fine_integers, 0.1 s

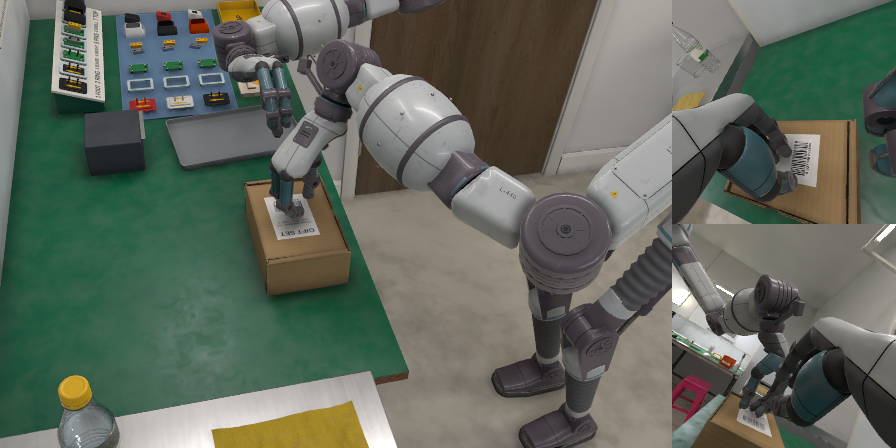R 754 -156 977, -7 83 -56, -3 55 83, 20, tips 22 37 153, 30 78 154, 6 78 154. L 743 -20 908, -10 -7 -99, -81 -58 12, 22, tips 22 -36 153, 30 -79 155, 5 -79 155. Base. Camera 980 914 1731, -23 -70 -68, -96 26 6
75412,-15552,97741,964,-27278,-14568,2049,2155,3715,15293,3034,7773,15427,572,7834,15426,74277,-2019,90802,26964,-13880,-865,2222,2157,-3649,15348,2973,-7923,15455,543,-7900,15451,0,0,0

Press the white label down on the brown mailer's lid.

75427,-15454,97738,958,-27286,-14558,2042,2224,3689,15277,3032,7695,15430,574,7843,15423,74264,-2445,89098,27126,-13949,-716,2287,2133,-3692,15328,2973,-7940,15493,541,-7894,15454,-1,5,5
